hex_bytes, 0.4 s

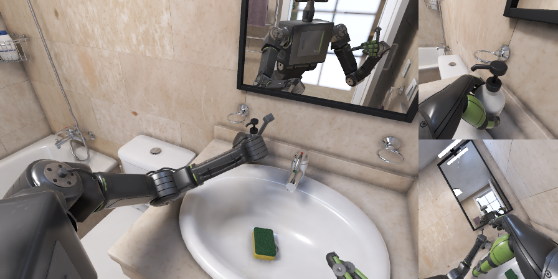R 108 320 133, -48 13 87, 77 -42 48, 96, tips 15 -12 123, 21 106 124, 4 106 125, -13 107 122, -28 104 102. L 162 543 760, 52 67 53, 71 0 -70, 64, tips 15 -8 125, 21 -86 125, 4 -88 125, -13 -86 122, -28 -85 109. Camera 1492, -1 56 83, 100 1 0

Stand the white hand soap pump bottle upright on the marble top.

8047FB7FD7FF8008000008008008008008008008008008008008008008008008007B986869574780D8AA7D8800800800800800800800800800800800800800800800
